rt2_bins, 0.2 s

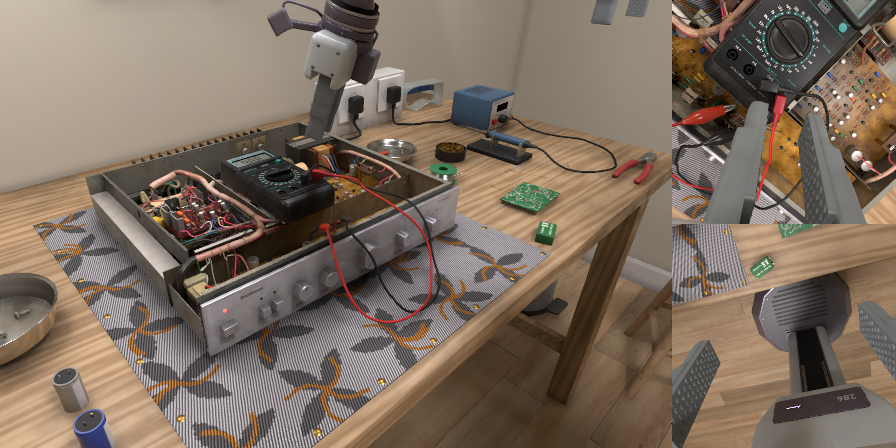R 377 6 330, 0 0 -100, 0 -100 0, 104. L 600 339 181, 27 12 -96, 48 -88 2, 23. Camera 137 730 400, 63 -58 -51, -67 -74 0

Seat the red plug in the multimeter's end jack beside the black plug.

0 128 128 128 128 128 128 0 129 129 149 130 118 128 100
